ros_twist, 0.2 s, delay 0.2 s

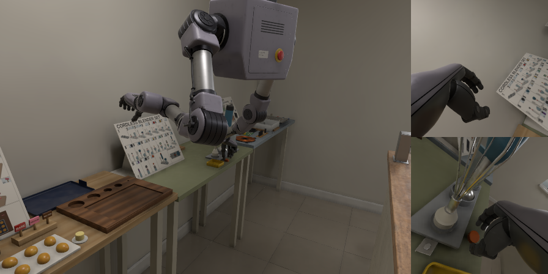R 463 -396 808, 1 -2 -100, 22 -98 2, 41, tips 15 19 124, 23 76 125, 5 75 125, -11 40 66, -27 38 59. L 370 281 1145, 67 -2 -74, -72 22 -66, 40, tips 15 -19 124, 23 -74 125, 5 -75 125, -13 -75 122, -34 -75 109. Base. Camera -769 880 1393, 72 -64 -26, -65 -76 6

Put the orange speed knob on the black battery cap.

right_twist: {linear: {x: 0.000, y: 0.000, z: -0.005}, angular: {x: 0.00, y: 0.00, z: 0.00}}
right_gripper: {position: 0.026}
right_thumb: {thumb_x: 0.000, thumb_y: 0.016, thumb_z: 0.000}
right_index: {index_x: -0.002, index_y: -0.017, index_z: 0.000}
right_middle: {middle_x: 0.000, middle_y: -0.018, middle_z: 0.000}
right_ring: {ring_x: 0.000, ring_y: 0.000, ring_z: 0.000}
right_little: {little_x: 0.000, little_y: 0.000, little_z: 0.000}
left_twist: {linear: {x: 0.000, y: 0.000, z: 0.000}, angular: {x: 0.00, y: 0.00, z: 0.00}}
left_gripper: {position: 0.040}
left_thumb: {thumb_x: 0.000, thumb_y: 0.000, thumb_z: 0.000}
left_index: {index_x: 0.000, index_y: 0.000, index_z: 0.000}
left_middle: {middle_x: 0.000, middle_y: 0.000, middle_z: 0.000}
left_ring: {ring_x: 0.000, ring_y: 0.000, ring_z: 0.000}
left_little: {little_x: 0.000, little_y: 0.000, little_z: 0.000}
cmd_vel: {linear: {x: 0.000, y: 0.000}, angular: {z: 0.00}}
